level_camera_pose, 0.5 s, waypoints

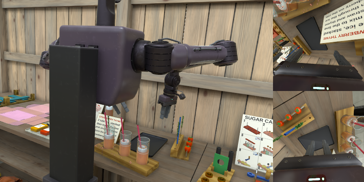R 180 349 1112, -11 99 5, -71 -4 -70, 26. L -59 385 1263, 57 82 -7, -47 39 79, 110. Base. Camera 570, 1 19 98, 100 -7 0
R545587528489599505429496430026 L485596566557582493453539579110 B500500500

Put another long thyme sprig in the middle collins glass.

R567589529500600501416500445026
